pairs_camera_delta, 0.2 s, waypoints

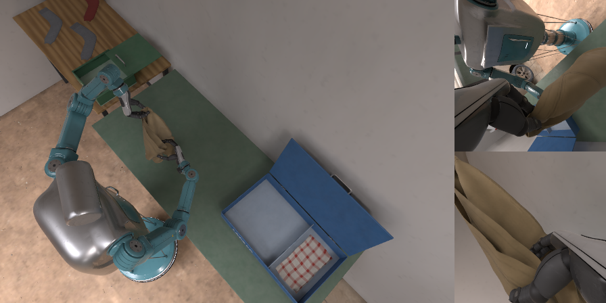R -346 -13 1609, -97 -20 14, 23 -93 27, 67, tips 15 6 124, 21 88 126, 4 88 125. L -365 -177 1357, 73 16 67, 23 -97 -1, 0, tips 15 -37 125, 22 -49 125, 4 -46 125. Base. Camera 1827, 4 -41 -91

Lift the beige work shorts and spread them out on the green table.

R: position x=-2 y=+0 z=+0 grip=+1 thumb thumb_x=+0 thumb_y=+0 thumb_z=+0 index index_x=+0 index_y=+0 index_z=+0 middle middle_x=+0 middle_y=+0 middle_z=+0 | L: position x=+0 y=+0 z=-1 rotation rx=+0.1 ry=+0.0 rz=+0.0 thumb thumb_x=+4 thumb_y=-34 thumb_z=-17 index index_x=-4 index_y=+21 index_z=-11 middle middle_x=+1 middle_y=+11 middle_z=-6 | base forward=+0 left=+0 turn_left=+0.0
